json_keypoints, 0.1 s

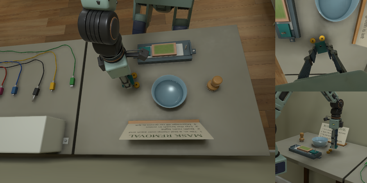R 513 -12 64, 0 0 -100, 87 49 0, 39. Base. Camera 706 162 594, -27 -21 -94, -27 95 -14
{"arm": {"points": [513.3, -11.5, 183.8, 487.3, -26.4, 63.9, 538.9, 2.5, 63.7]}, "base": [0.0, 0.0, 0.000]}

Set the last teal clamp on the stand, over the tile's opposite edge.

{"arm": {"points": [476.8, 25.5, 191.8, 452.6, 13.0, 72.1, 498.7, 36.3, 71.5]}, "base": [-0.1, 0.0, 0.000]}
